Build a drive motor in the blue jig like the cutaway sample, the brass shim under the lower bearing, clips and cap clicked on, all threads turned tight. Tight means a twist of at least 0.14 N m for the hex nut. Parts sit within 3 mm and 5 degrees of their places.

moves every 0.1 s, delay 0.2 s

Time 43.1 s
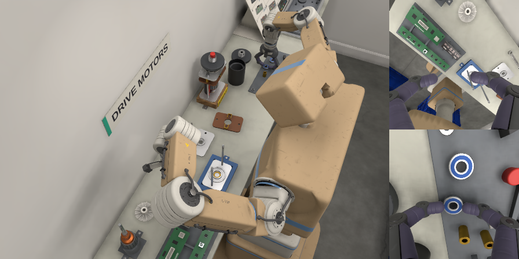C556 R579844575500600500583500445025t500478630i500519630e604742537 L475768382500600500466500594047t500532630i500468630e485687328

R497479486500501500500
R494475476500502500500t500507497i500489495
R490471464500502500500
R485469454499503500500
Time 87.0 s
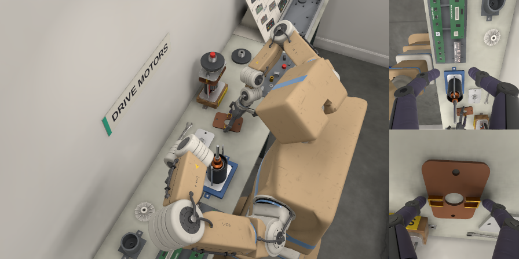C556 R527843492466593511471500404087t500449646i500553647e579745521 L483768370500600500410500544046t500531646i500469646e485686315

Ri500495500
Rt500502500i500495500
Rt500503500i500495500
Rt500504500i500499500
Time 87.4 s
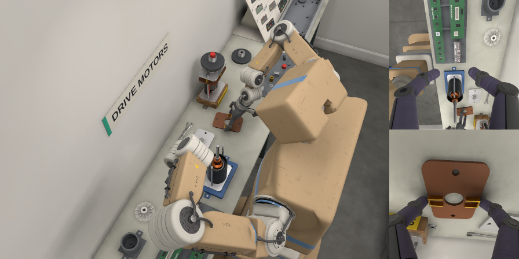C556 R527843492466593511471500404080t500451646i500547646e579745521 L483768370500600500410500544046t500531646i500469646e485686315

Rt500503500i500494500
Rt500509500i500484499
Rt500516499i500474497
Rt500518499i500473497
Rt500520498i500473496
R500492499i500473496
R500481498500498500500
R499468495500495500500
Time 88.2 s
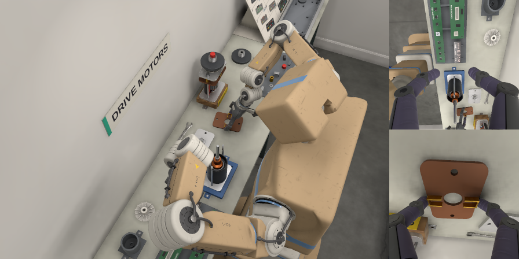C556 R527842492466593511471500404077t500451646i500545647e579744521 L483768370500600500410500544046t500531646i500469646e485686315

R497457488500490500500
R494449480500484500500e496467498
R493443473500478500500e493461496
R492441467500474499500
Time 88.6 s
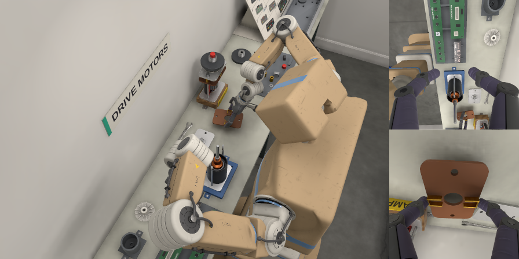C556 R526829489464593507481500402077t500451646i500545647e580734522 L483768370500600500410500544046t500531646i500469646e485686315

R492441465500471499500
R493442462500469500500
R494443460500467500500
R494445458500467500500
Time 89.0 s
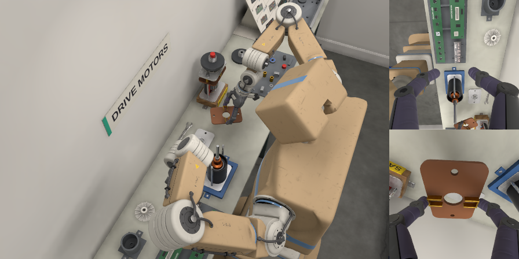C556 R522805476465593493518500402077t500451646i500545647e578719519 L483768370500600500410500544046t500531646i500469646e485686315

R494448455500467500500e487467482
R493454450499469499500e480469478
R491460444499469499500e472472472
R489471441499472500500e466479468
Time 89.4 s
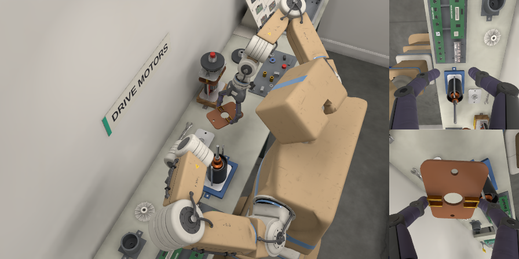C556 R520784458471593479560501420077t500451646i500545647e573705512 L483768370500600500410500544046t500531646i500469646e485686315

R487483441500476501500
R487493447499482500500
R489499457499488500500
R493504472499493501500
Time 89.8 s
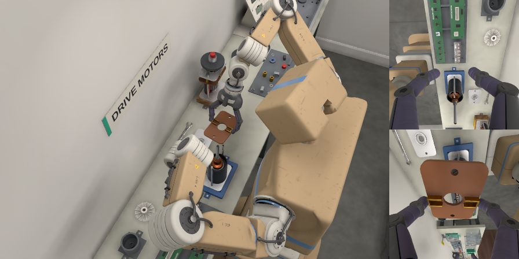C556 R514774432483594469587500450077t500451646i500545647e558698497 L483768370500600500410500544046t500531646i500469646e485686315

R497507486499496501500
R500507496
hold
hold
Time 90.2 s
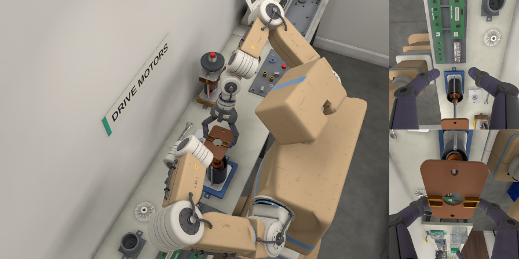C556 R511776424485593467590500457077t500451646i500545647e551700492 L483768370500600500410500544046t500531646i500469646e485686315

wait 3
R501499500
R501499501
R502499501
hold
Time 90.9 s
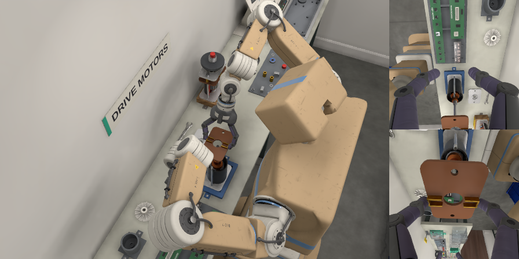C556 R511777424485593467590500457077t500451646i500545647e551700492 L483768370500600500410500544046t500531646i500469646e485686315

hold
hold
R502508500
R503519500
R503531500
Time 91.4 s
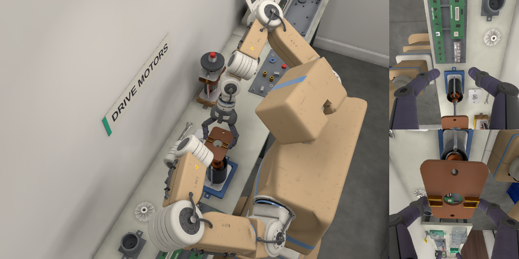C556 R511778424484593467590500457077t500451646i500545647e551701493 L483768370500600500410500544046t500531646i500469646e485686315

R502537500e487520499
R501533500501500501500e488518498
R501523500e492514500
R502511500
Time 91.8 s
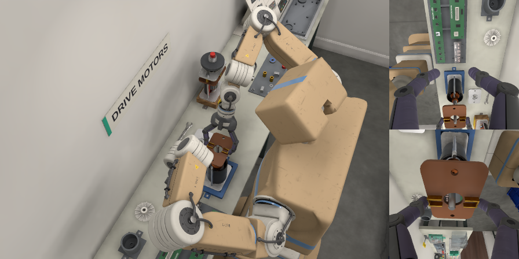C556 R512791424485593467590500457077t500451646i500545647e546708493 L483768370500600500410500544046t500531646i500469646e485686315

hold
hold
hold
R500503501
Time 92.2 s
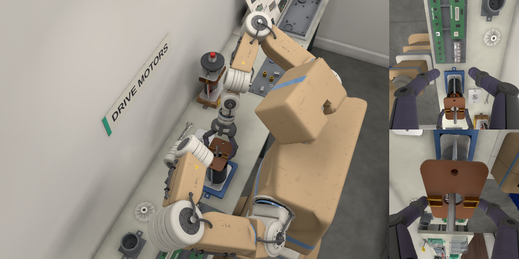C556 R512796424484593468590501457077t500451646i500545647e545710492 L483768370500600500410500544046t500531646i500469646e485686315

R500508501499500500500
R501509500
R501507500
hold
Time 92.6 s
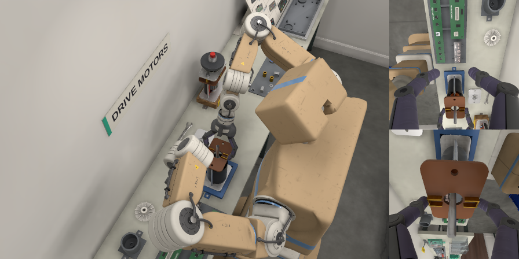C556 R512798424484593467590500457077t500451646i500545647e544713493 L483768370500600500410500544046t500531646i500469646e485686315

hold
hold
R501507500
R501516500
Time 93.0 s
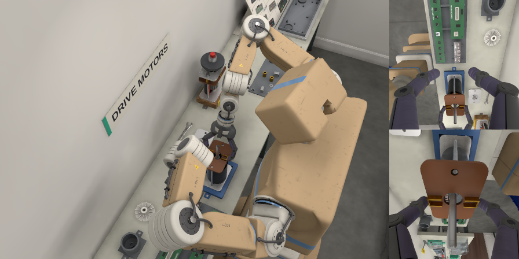C556 R512800424484593467590500457077t500451646i500545647e544714493 L483768370500600500410500544046t500531646i500469646e485686315

R502521500
R502521500
R502523501
R502524501t500517500i500475498
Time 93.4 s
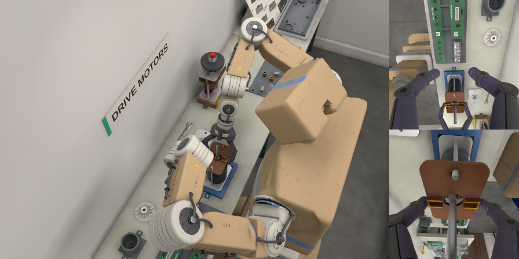C556 R511804424483593466590501457077t500452645i500545646e543718493 L483768370500600500410500544046t500531646i500469646e485686315

R501509500t500519499i500473496
Rt500520499i500471496
hold
hold
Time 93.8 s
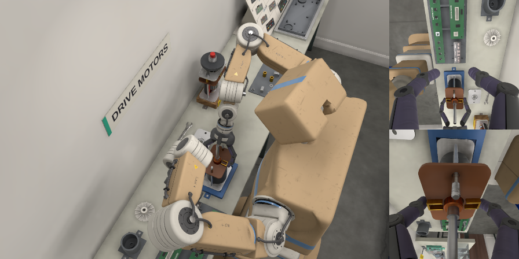C556 R511811424484593467590500457079t500451646i500546646e541722493 L483768370500600500410500544046t500531646i500469646e485686315

R501499500t500515500i500478498
Rt500505500i500493500
Rt500499500i500501500
Rt500497500i500503500
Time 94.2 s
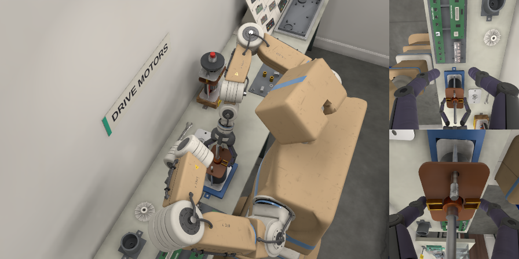C556 R512811424484593467590500457079t500450646i500546646e541722493 L483768370500600500410500544046t500531646i500469646e485686315

Rt500495500i500505500
Rt500490500i500512500
Rt500493500i500510500
Rt500496500
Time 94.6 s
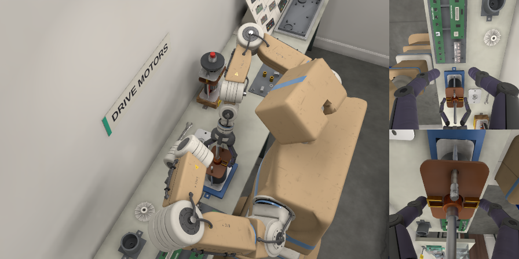C556 R512811424484593467590500457091t500444646i500552647e541722493 L483768370500600500410500544046t500531646i500469646e485686315

Rt500501500i500502500
Rt500501500
hold
hold
hold
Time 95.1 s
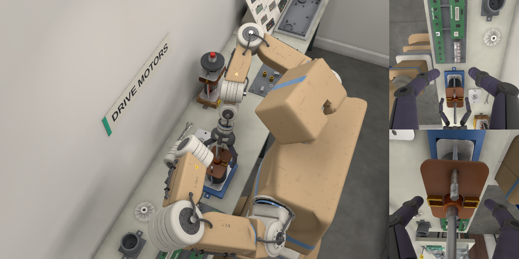C556 R512811424484593467590500457101t500441646i500558647e541722493 L483768370500600500410500544046t500531646i500469646e485686315

hold
R501491500500501500500t500512500i500488500
R502484503
R505482511501504500500i500488500
R508484522501507500500t500505500i500488500e517486516
R513485536501512499500t500503500i500488500e527486525
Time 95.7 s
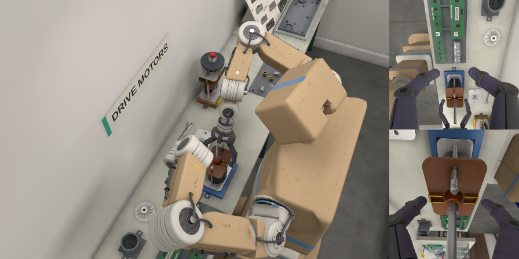C556 R512807425484593467590500456081t500451646i500549647e543719494 L483768370500600500410500544046t500531646i500469646e485686315

R516486547501517499500t500504500i500488500e536488532
R519489555502522498500t500506500i500488500e542492534
R521492560502526498500t500508500i500488500e547494532
R521497561502530498500t500511500i500488500
